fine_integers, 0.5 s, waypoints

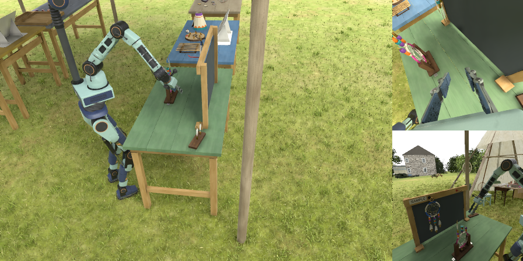R 504 -281 236, 53 31 -79, 48 -88 -3, 46. Base. Camera -334 -1994 1360, 39 68 -62, 85 -52 -5
50401,-28087,23642,-27239,-6756,-9190,4613,0,0,0

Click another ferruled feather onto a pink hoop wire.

45024,-47084,17605,-29045,-3602,-8673,4613,-10,0,0
